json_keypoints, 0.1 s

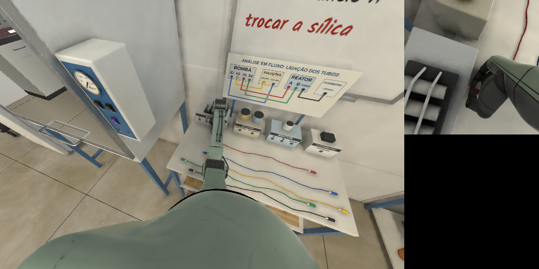R 732 172 34, 29 62 -73, -16 -72 -67, 0, tips 20 43 127, 24 68 131, 8 54 76, -14 52 67. Base. Camera 103 26 756, 58 21 -79, 34 -94 0
{"arm": {"points": [697.1, 98.3, 122.2, 733.9, 179.5, 41.2, 730.8, 165.0, 27.7], "thumb": [19.9, 42.8, 127.5], "index": [24.4, 67.6, 131.2], "middle": [8.0, 54.4, 75.7], "ring": [-13.5, 52.2, 66.8]}, "base": [0.0, 0.0, 0.000]}

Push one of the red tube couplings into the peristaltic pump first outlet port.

{"arm": {"points": [687.6, 99.0, 122.1, 724.1, 180.3, 41.1, 720.9, 165.8, 27.6], "thumb": [24.9, 63.8, 114.5], "index": [29.4, 45.6, 115.1], "middle": [8.0, 54.4, 74.7], "ring": [-13.5, 52.2, 66.9]}}
